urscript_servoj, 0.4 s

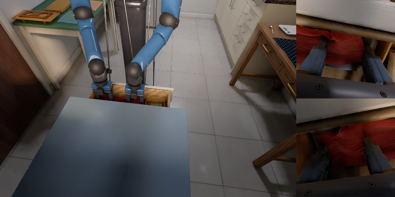R joints -26 -8 82 0 -75 26, 337 -87 33, 0 1 -100, 0 100 1, 60. L joints -28 -7 82 0 -74 28, 334 83 30, 0 0 -100, 0 100 0, 60. Torso joints 756. Base. Camera 892 199 727, -65 -5 -76, -11 99 3
servoj([-0.4617, -0.1315, 1.4388, 0.0053, -1.3029, 0.4559]) # right
rq_move(92) # right
servoj([-0.4832, -0.1283, 1.4258, -0.0029, -1.2982, 0.4884]) # left
rq_move(92) # left
set_torso([0.756])
set_base([0.000, 0.000, 0.0000])

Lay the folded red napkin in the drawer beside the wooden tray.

servoj([-0.4689, -0.1617, 1.5937, -0.0025, -1.4321, 0.4648]) # right
servoj([-0.4724, -0.1668, 1.5918, -0.0045, -1.4292, 0.4773]) # left
set_base([0.000, 0.000, 0.0004])
